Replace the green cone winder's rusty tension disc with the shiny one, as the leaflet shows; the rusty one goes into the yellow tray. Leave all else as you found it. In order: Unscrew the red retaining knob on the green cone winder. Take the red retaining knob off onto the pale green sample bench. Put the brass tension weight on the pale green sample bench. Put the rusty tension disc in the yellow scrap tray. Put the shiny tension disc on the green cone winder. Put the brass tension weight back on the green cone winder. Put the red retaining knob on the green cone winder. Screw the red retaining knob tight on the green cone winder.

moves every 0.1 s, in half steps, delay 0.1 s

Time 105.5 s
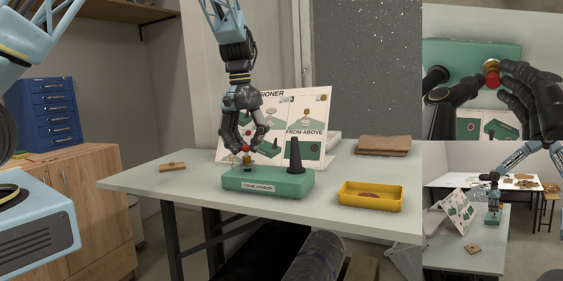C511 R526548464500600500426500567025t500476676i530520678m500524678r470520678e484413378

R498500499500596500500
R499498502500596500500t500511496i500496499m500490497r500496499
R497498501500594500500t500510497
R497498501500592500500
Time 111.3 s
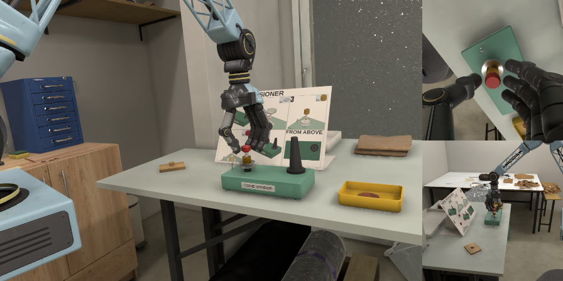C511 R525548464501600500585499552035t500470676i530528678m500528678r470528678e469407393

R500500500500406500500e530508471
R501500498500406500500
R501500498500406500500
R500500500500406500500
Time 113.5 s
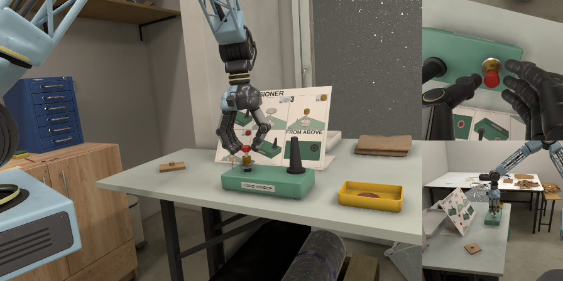C511 R525548465500600500409500542035t500470676i530528678m500528678r470528678e488416375

R500500500500504500500t500505500i500495500m500495500r500495500
R500500500500506500500t500508500i500496500m500495500r500495500
R500500500500510500500t500504500i500496500m500495500r500495500
R501500498500520500500t500499500i500496500m500495500r500495500
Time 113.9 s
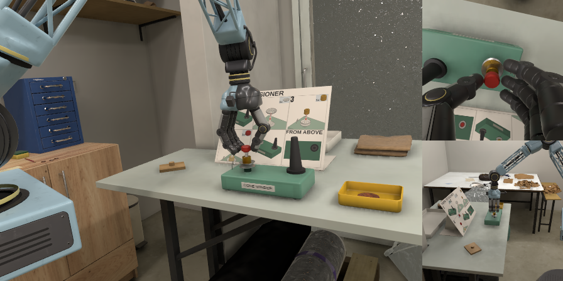C511 R525549465500600500411500545026t500474676i530524678m500524678r470524678e487415376

R499500497500532500500i500496500m500495500r500495500
R499500497500558500500t500501500i500499500m500499499r500499500
R501500498500584500500t500506499m500497499r500499499
R501500498500594500500t500510497i500498499m500495498r500497498e474486522
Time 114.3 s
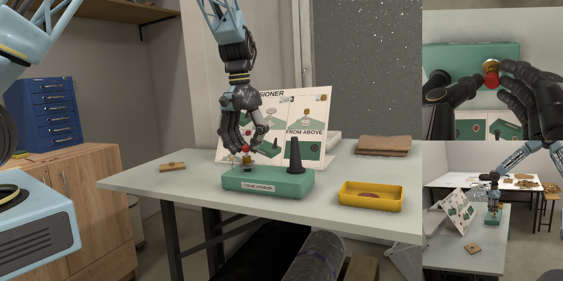C511 R525549464500600500426500567026t500473676i530521678m500522679r470519678e485414378

R501498498502596501500t500513496i500496498m500492497r500495498
R501498498502596501500t500511496
R498498499500594500500t500510497i500497499m500489497r500497499
R498498499500592500500i500498500
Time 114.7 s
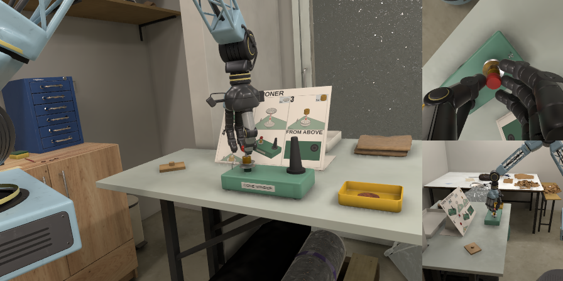C511 R525549464500600500489500599023t500478675i530518676m500524678r470516676e479411383

R500498500500592500500
R500498500500592500500m500487496r500499500
R499498502500592500500i500499500
R500498500500592500500
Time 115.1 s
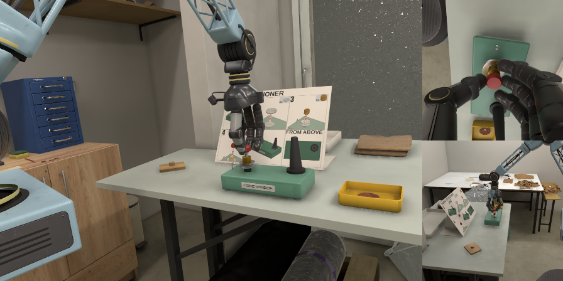C511 R525549464500600500556500583022t500478675i530516676m500524679r470514676e472408389

R500498500500592500500
R500498500500592500500
R500498500500592500500e480498521
R500498500500592500500
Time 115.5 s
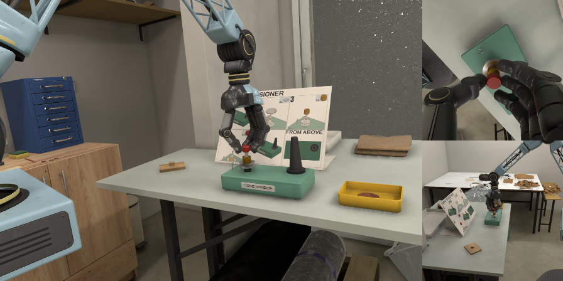C511 R525549464500600500596500527022t500478675i530516676m500524679r470514676e466407395

R501498498500592500500
R500498500500592500500
R500498500500592500500
R501498498500592500500t500508497
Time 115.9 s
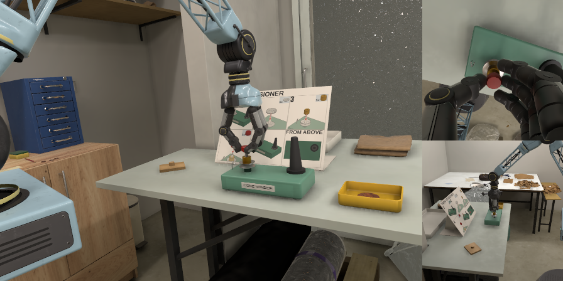C511 R525549465500600500591500458022t500478675i530516676m500524679r470514676e462407400

R501498498500590500500
R500498500500590500500
R500498500500592500500
R500498500500592500500e482502520
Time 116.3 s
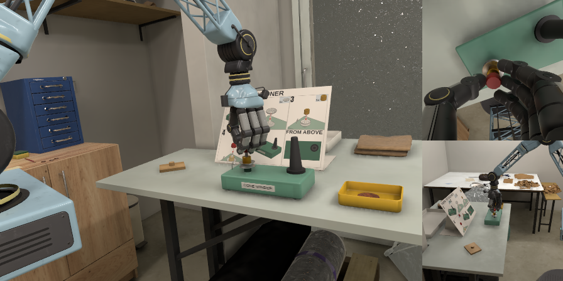C511 R525549465500600500543500410022t500478675i530516676m500523679r470514676e457407406

R499498497500592500500
R499498497502592501500
R500500500500592500500
R501498498500582500500
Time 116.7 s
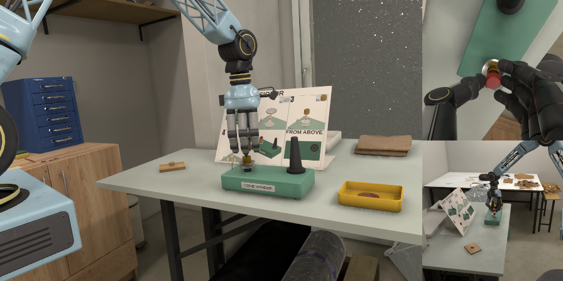C511 R526549465500600500474500403022t500477675i530516676m500523679r470514676e452408410

R500498500500568500500
R500498500500544500500
hold
Rt500508498m500489497
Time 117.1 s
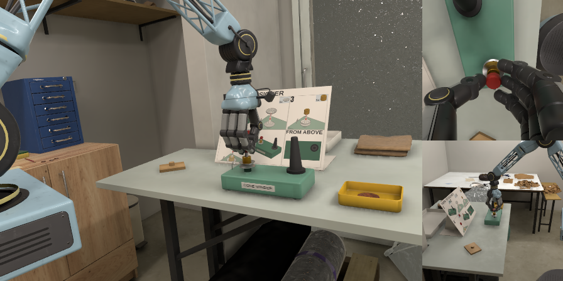C511 R526549464500600500429500429022t500477675i530516676m500523679r470514676e448409415

Rt500504499i500502501m500490497r500502501
Rt500502499m500493498
Rt500501499i500501500m500497499r500501500
R500500500500498500500t500500499i500499500m500500499r500499500
R500500500500494500500i500499500m500501500r500500499
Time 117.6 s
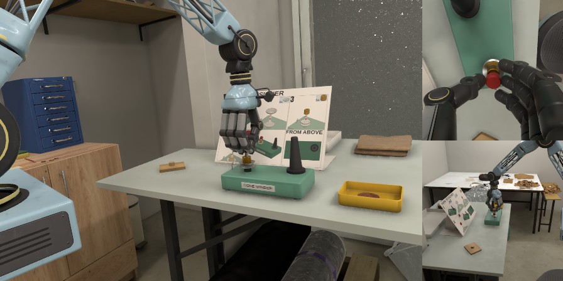C511 R526549464500600500430500429024t500476676i530517677m500524679r470515676e448409415

R498500499500490500500t500499500i500500499
R498498499500482500500i500502500m500501500r500501500
R498498499500472500500t500497500i500503500m500502500r500503500
R501500498500448500500t500493500i500508501m500505500r500509501
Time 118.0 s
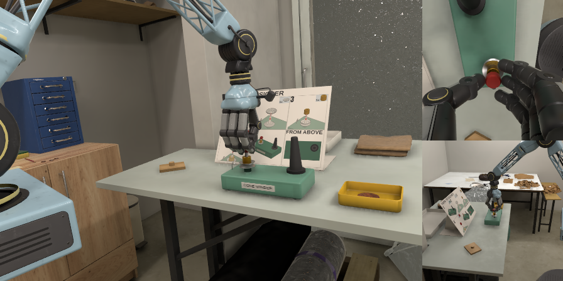C511 R526549465500600500441500420027t500475675i530518676m500526679r470516676e449409414

R499500497500422500500i500509501m500503499r500511501
R498500499500410500500t500496500i500508501r500509501
R498500499500406500500i500505501r500506502e526494469
R500500500500406500500r500503501
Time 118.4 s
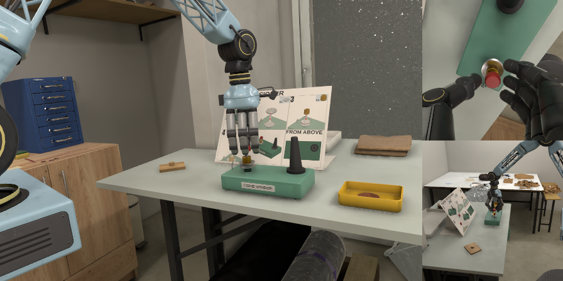C511 R525549464500600500492500400036t500469675i530526677m500528678r470526677e452408410

R501500498500406500500
R500500500500406500500i500501500r500501500
R500500500500408500500
R500498500500408500500
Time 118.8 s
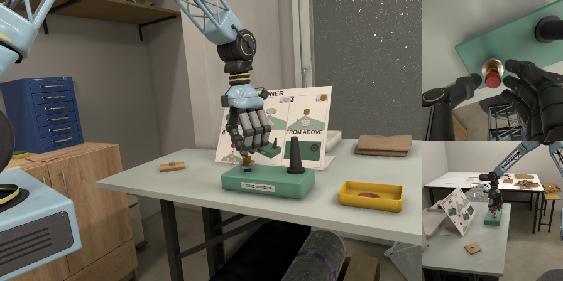C511 R525549464500600500566500425036t500469675i530528678m500529678r470528678e459407403

R498498499500406500500
R498500499500406500500
R500500500500408500500
R500500500500408500500e530502471
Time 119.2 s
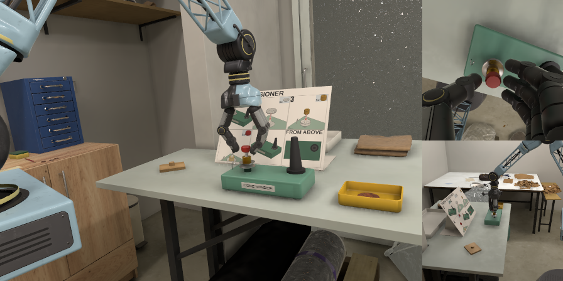C511 R525549464500600500598499478036t500469675i530528678m500529678r470528678e462407399

R500500500500406500500
R501500498500406500500
R500500500499406502500
R500500500499406502500
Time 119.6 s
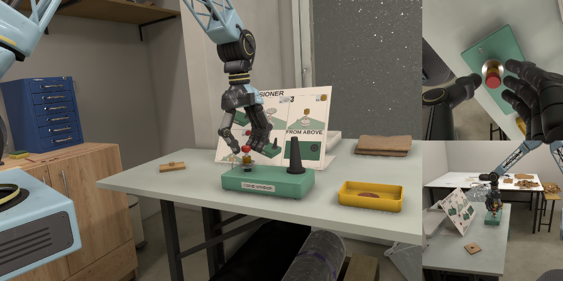C511 R525549464500600500583500555036t500469675i530528678m500529678r470528678e469408392

R501500498500408500500
R501500498500408500500
R500500500500406500500
R502502501500406500500
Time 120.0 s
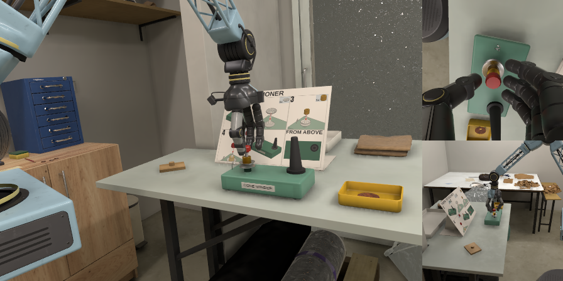C511 R525549464500600500535500594036t500469675i530528678m500529678r470528678e473409388

R500500500500408500500e531512472
R500500500498408499500
R501500498498406499500
R499500502500414500500
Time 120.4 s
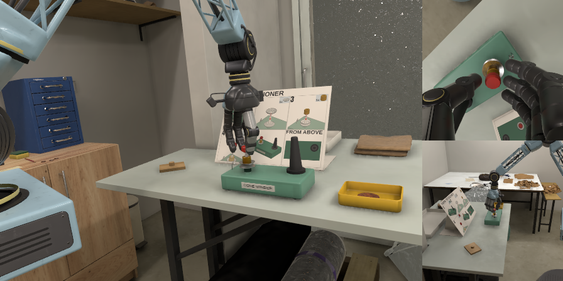C511 R525549464500600500457501590036t500469675i530528678m500529678r470528678e481412381

R500500500500428500500
R500500500500452500500
R500500500500480500500
R498500499500496500500
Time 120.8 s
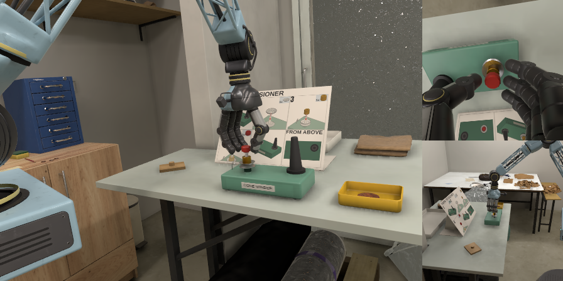C511 R525549464500600500427500568036t500469675i530528678m500529678r470528678e484413378

hold
R500500500
Rt500503500i500497500m500497500r500496500
R500500500500502500500t500506500i500493500m500493500r500493500
R500500500500506500500t500509500i500490500m500490500r500490500
R500500500500510500500t500511500i500490500m500489500r500490500
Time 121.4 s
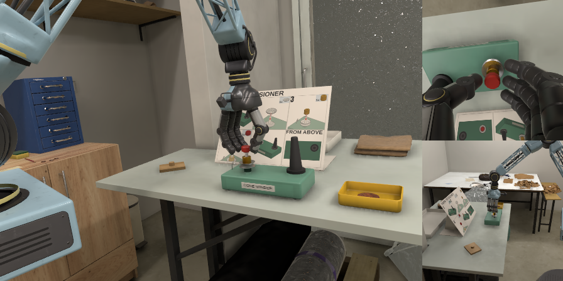C511 R525549464500600500427500568031t500472675i530526678m500526678r470525678e484413378

R500498500500516500500t500503499i500499499m500499499r500499499e501500498
R500500500500524500500t500509496i500499498m500496497r500498498
R501502498500546500500t500516493i500496497m500491496r500496497
R498498499502574501500
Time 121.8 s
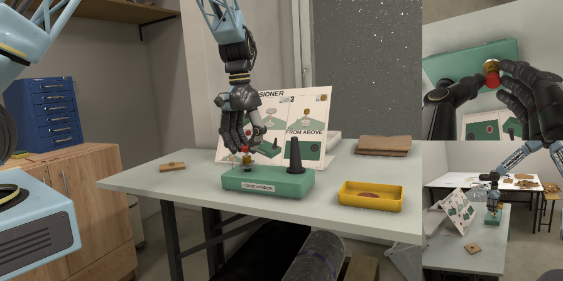C511 R526549464500600500436500577024t500476675i530519677m500523678r470519677e484413379

R498498499502590501500t500515494i500494499m500488497r500494499
R498498499500594500500m500487496
R497498501500596500500t500514495m500485496
R499498502500596500500t500514495i500498500r500498500
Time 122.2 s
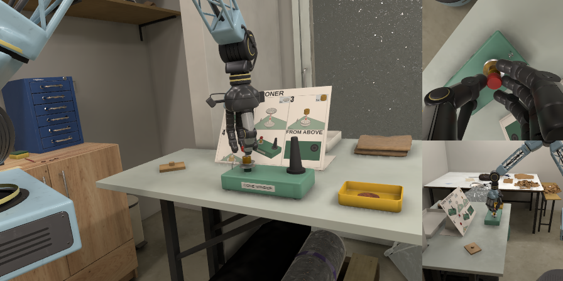C511 R525549464500600500502500600022t500479674i530513675m500524678r470512675e476410385

R499498502500594500500m500484496
R499498502500594500500t500515495i500498500m500483495r500498500
R499498502500596500500
R499498502500596500500t500516494m500483495
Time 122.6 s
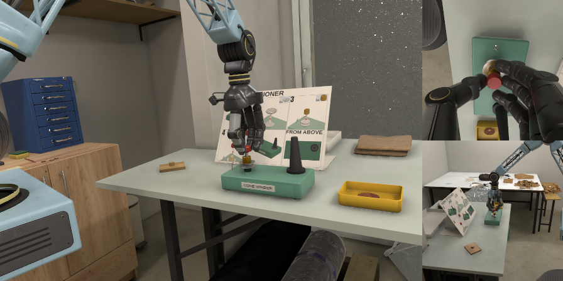C511 R525549464500600500561500579021t500479675i530511675m500524679r470511675e471408390

R501498503500594500500e480496521
R502498501500594500500
R502498501500594500500
R502498501500594500500t500514495m500482495
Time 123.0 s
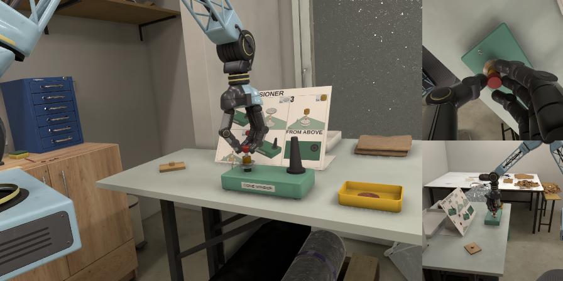C511 R525549464500600500600500510021t500480675i530510675m500525679r470510675e465407397

R503498499500596500500
R503498499500596500500t500513495
R503500499500594500500m500483495
R503500499500586500500t500513495
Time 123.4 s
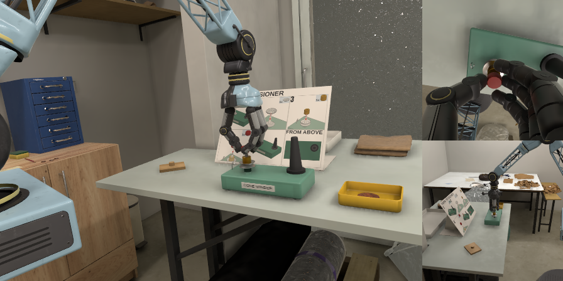C511 R525549465500600500581500441021t500479676i530510675m500524679r470509675e460407403

R501500498500578500500i500501500r500501500
R501500498502574501500t500512495
R501500498502574501500m500484495e486500513
R502500496500574500500
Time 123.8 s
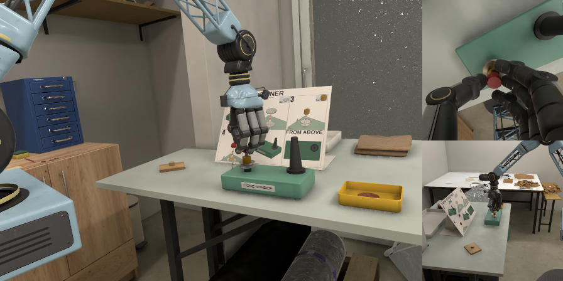C511 R525549465500600500534500406022t500479676i530511675m500524679r470510675e456407407

R501500498500572500500
R501500498500572500500t500514494i500499500r500499500
R499500497500574500500
R499500497500574500500t500514495m500483494
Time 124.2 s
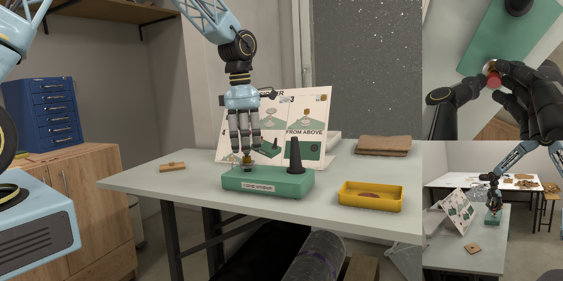C511 R526549465500600500479500402021t500479675i530511675m500524679r470510675e452408411

R500500496500572500500
R503500495500550500500
hold
hold
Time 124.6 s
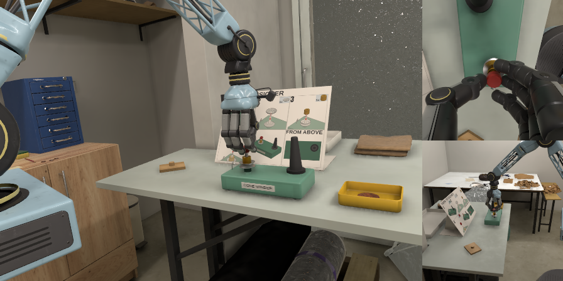C511 R526549465500600500440500420021t500479675i530510675m500524679r470509675e449409414

hold
R500500500500500500500
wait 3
R500500496t500509497m500488496
R500500496500502500500t500503499m500496499
R500500496500504500500t500499500m500501500
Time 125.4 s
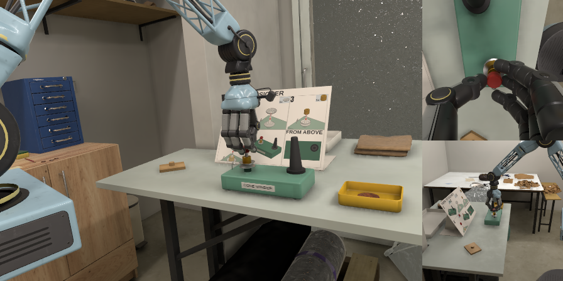C511 R526549465500600500440500420022t500479676i530510675m500524679r470509675e449409414

R502500496500504500500i500501500r500501500
Ri500502500m500501500r500502500
R500500500500502500500t500500499m500501500
R498498499500504500500t500497499i500504500m500504499r500504500
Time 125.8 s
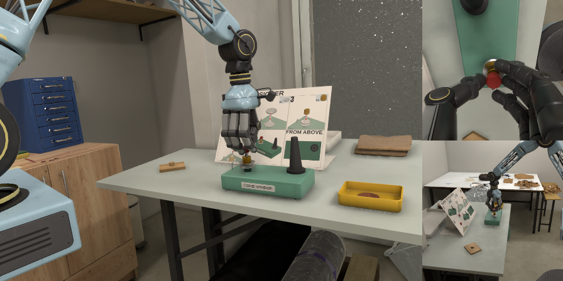C511 R526549465500600500438500421025t500477676i530511675m500526679r470510675e449409414

R498496499t500493499i500511501m500506499r500512501
R500488500500496500500t500488500i500516502m500508499r500517502
R500476500500492500500t500487501i500518503m500509500r500518503
R500464500500494500500t500492501i500513502m500506500r500513502
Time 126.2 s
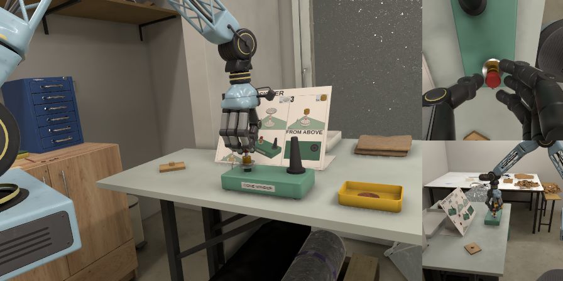C511 R526548464500600500438500422036t500471675i530521676m500531678r470521676e448408414

R500454500i500508501m500502500r500508501
R500444500m500499500
R500440500
R500448500
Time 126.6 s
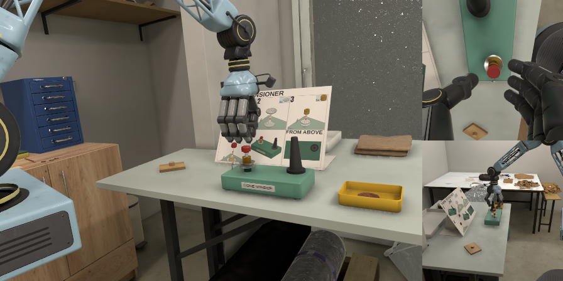C511 R526538464500600500440500420049t500464676i530533678m500536678r470534678e445405410

R500462500499500502500
R500482500
hold
hold
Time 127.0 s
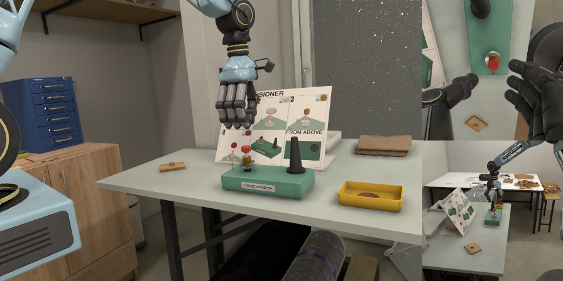C511 R526530465500600500440500420048t500464676i530534678m500535678r470534678e443403407

hold
hold
R500512500500468500500t500504500i500497500m500496500r500497500
R498526499500436500500t500505500i500495500m500494500r500495500
R500532500500420500500t500505500
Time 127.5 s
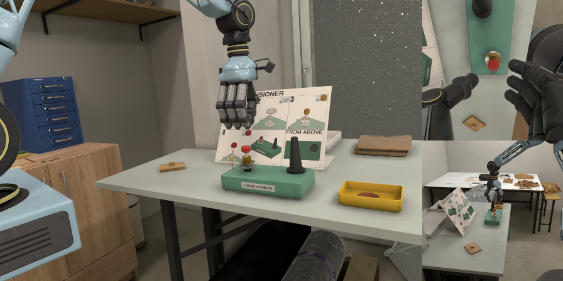C511 R526531465500600500448500415047t500464676i530534678m500534678r470534678e444403407

R498530499500414500500t500502500i500499500m500499500r500499500
R498528499500410500500m500499500r500499500
R498528499500410500500t500502500i500499500m500499500
R498530499500416500500t500506498i500497499m500496499r500497499
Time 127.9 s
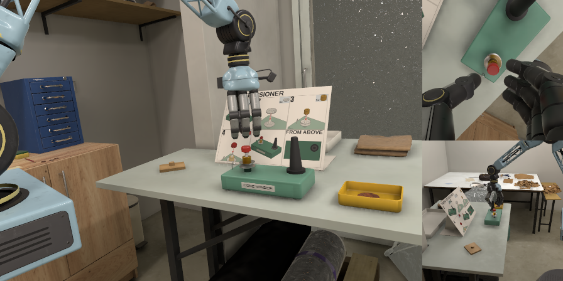C511 R525537465500600500510500400038t500468676i530530678m500530678r470530678e449404405

R497536501500428500500t500510497i500495499m500494498r500495499
R500540500500448500500t500500501i500499500m500499500r500499500
R500538500503474499500t500497501
R498530499
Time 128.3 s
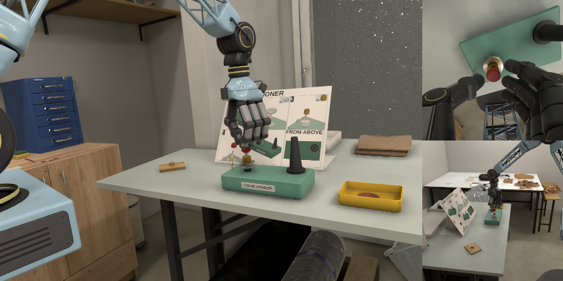C511 R525546465500600499561500421030t500473675i530527677m500526677r470527677e456407405

R499514497500500500500
hold
hold
R500498500
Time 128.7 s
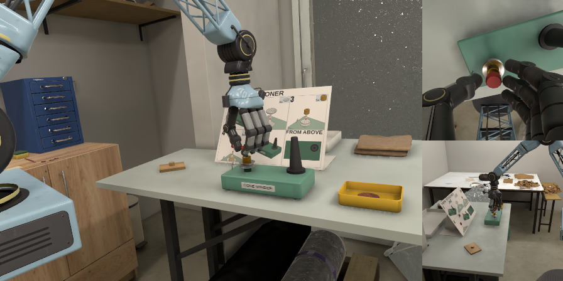C511 R525549464500600500562500422034t500470676i530528678m500527678r470528678e456407406

hold
Rt500501500i500500501m500499500r500499500
Rt500504500i500496500m500495500r500496500
Rt500508500i500492500m500492500r500492500
Rt500510500i500490500m500489500r500490500
Rt500500499i500501500m500499499r500501500
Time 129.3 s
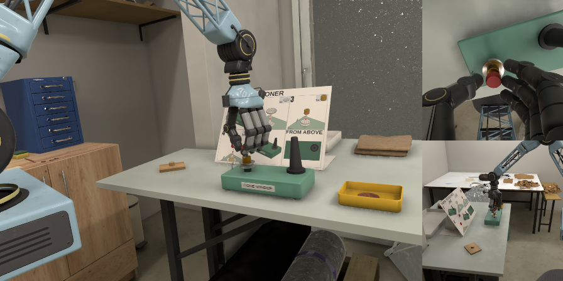C511 R525549464500600500562500422026t500475676i530523678m500524679r470523678e456407406

Rt500503498i500501499m500497498r500501499
Rt500510495i500498498m500493496r500499498
Rt500516493i500493497m500490496r500494497
Rt500514495m500490497
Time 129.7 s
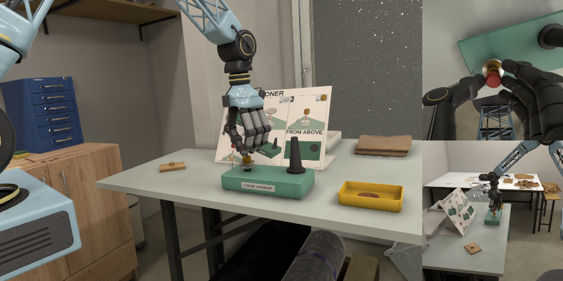C511 R525549464500600500562500422024t500477675i530522677m500524678r470522677e456407406

R500498500500504500500t500514495i500495499m500487497r500495499
R503498499500508500500m500486496
R503498499500516500500i500497500m500485496r500497500
R503498499500526500500m500484496e500500500
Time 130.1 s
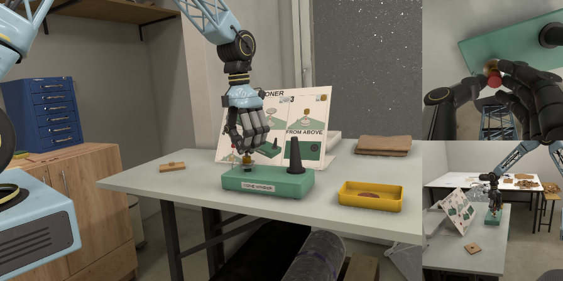C511 R525549465500600500560500420022t500479674i530515675m500525678r470515675e456407406

R503498499502544501500t500514495i500498500r500498500
R503500499502564501500
R503500499500574500500i500499500
R504500500500576500500t500514495i500499500m500484495r500499500
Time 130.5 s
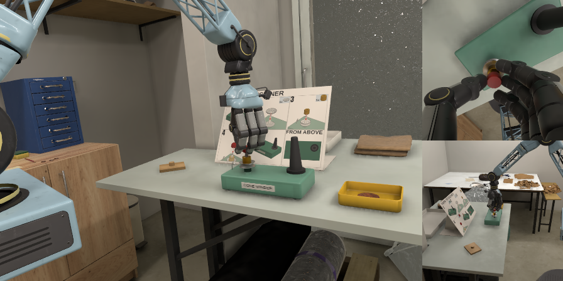C511 R525549465500600500531500405021t500480674i530513675m500524679r470513675e455408408

R505500498500574500500m500483494r500499500
R506500497500574500500t500514495i500499500m500482494
R502500496500576500500r500499500
R500500496500572500500
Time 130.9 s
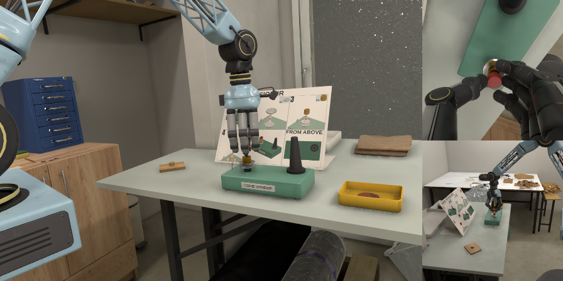C511 R526549465500600500470500405022t500480674i530512675m500525679r470512675e450409414

R502500496500548500500
hold
hold
hold
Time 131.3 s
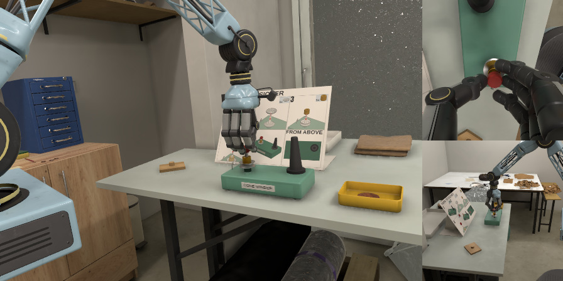C511 R526549465500600500445500417021t500480674i530511675m500525679r470512675e448409416

R500500500
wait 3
R500500496500502500500t500509497i500499500m500487496r500499500
R500500496500504500500t500502499i500499500m500497499r500499500
Rt500499500i500501500m500501500r500501500
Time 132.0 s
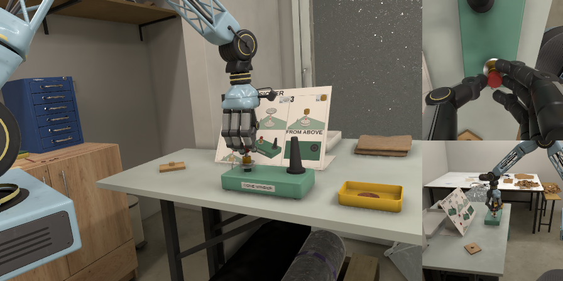C511 R526549465500600500444500417022t500480675i530511675m500525679r470511675e448409416

R500500496500504500500
R501500498500504500500i500502500m500501500r500502500
R500500500500504500500t500500499i500502500m500501500r500502500
Rt500497499i500505500m500504500r500505500
